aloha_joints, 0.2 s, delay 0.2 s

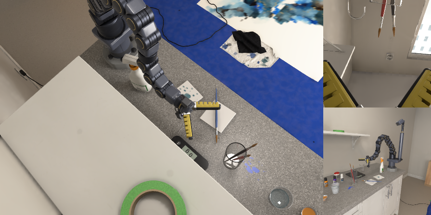R joints 13 16 -7 34 -4 -31 9, 534 -60 227, 100 2 -5, -2 100 -1, 88. Camera 703 -276 1046, -35 18 -92, 71 70 -13
[0.229, 0.275, -0.128, 0.596, -0.065, -0.539, 0.154, 1.00]

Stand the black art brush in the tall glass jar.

done
